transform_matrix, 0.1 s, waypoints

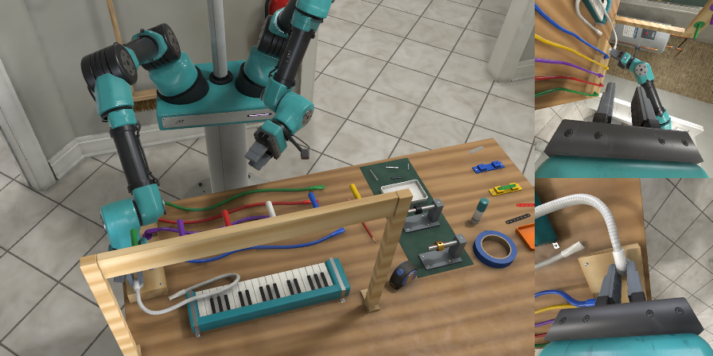R 813 -278 65, 27 4 -96, 11 -99 -1, 13. L 598 59 234, 65 -70 -29, 17 -24 96, 28. Camera 1559 -30 1228, -67 9 -74, 13 99 0
right matrix: 0.956 0.115 0.269 0.813 0.109 -0.993 0.037 -0.278 0.272 -0.006 -0.962 0.065; gripper: 0.013
left matrix: 0.741 0.167 0.650 0.598 0.670 -0.239 -0.703 0.059 0.038 0.957 -0.289 0.234; gripper: 0.028

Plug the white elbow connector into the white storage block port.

right matrix: 0.960 0.113 0.255 0.810 0.108 -0.994 0.034 -0.279 0.257 -0.005 -0.966 0.052; gripper: 0.000
left matrix: 0.741 0.170 0.650 0.598 0.670 -0.239 -0.703 0.059 0.036 0.956 -0.291 0.234
